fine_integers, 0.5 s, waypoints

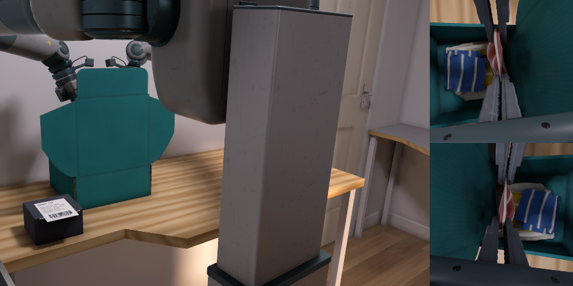R 574 -51 211, -23 36 -90, 95 -11 -29, 9. L 580 37 211, -27 -33 -90, -96 1 29, 3. Base. Camera -571 583 547, 71 -65 -27, -66 -75 6
57424,-5057,21052,-20561,-17466,-828,896,58002,3716,21127,19453,-18692,465,282,0,0,0

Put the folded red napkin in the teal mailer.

55126,-5165,14711,-20017,-16529,670,577,55688,3861,15400,18974,-17696,-1184,0,-1,8,4
